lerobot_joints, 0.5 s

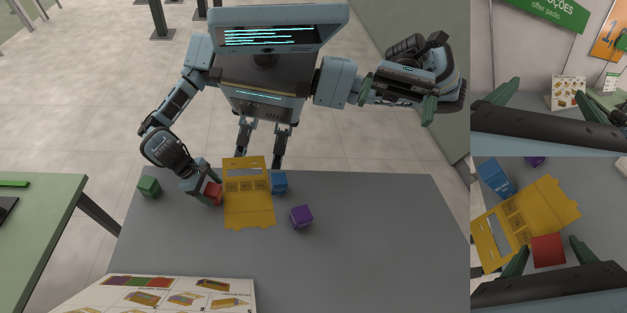R joints 90 26 -44 100 -97 92 -31, 525 -55 55, -2 57 -82, 100 3 0, 79. L joints 53 93 35 138 -106 61 53, 423 330 427, 98 -18 -7, -18 -98 4, 110. Torso joints 330. Base. Camera 861 142 747, -57 -20 -79, -31 95 -2
{"right_j1.pos": 90.2, "right_j2.pos": 25.7, "right_j3.pos": -44.3, "right_j4.pos": 99.8, "right_j5.pos": -97.2, "right_j6.pos": 92.4, "right_j7.pos": -30.9, "right_grip.pos": 72, "left_j1.pos": 53.0, "left_j2.pos": 92.9, "left_j3.pos": 35.1, "left_j4.pos": 138.1, "left_j5.pos": -105.5, "left_j6.pos": 61.1, "left_j7.pos": 53.0, "left_grip.pos": 100, "t1.pos": 330.5, "forward.pos": 0.0, "left.pos": 0.0, "turn_left.pos": 0.0}

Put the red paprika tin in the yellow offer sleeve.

{"right_j1.pos": 89.9, "right_j2.pos": 25.5, "right_j3.pos": -44.6, "right_j4.pos": 99.8, "right_j5.pos": -97.8, "right_j6.pos": 91.9, "right_j7.pos": -30.6, "right_grip.pos": 69, "left_j1.pos": 53.0, "left_j2.pos": 92.9, "left_j3.pos": 35.1, "left_j4.pos": 138.1, "left_j5.pos": -105.6, "left_j6.pos": 61.1, "left_j7.pos": 53.0, "left_grip.pos": 100, "t1.pos": 330.5, "forward.pos": -0.1, "left.pos": -0.1, "turn_left.pos": 0.0}
